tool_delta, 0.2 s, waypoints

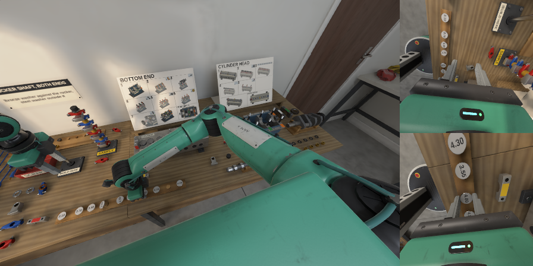R -259 647 196, 0 100 0, -31 0 95, 30. L -522 450 234, 0 100 0, -30 0 95, 45. Base. Camera 1478, 0 76 66, 100 0 0

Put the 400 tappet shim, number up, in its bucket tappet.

R488506450500500499492 L500500500500500500500 B500499500
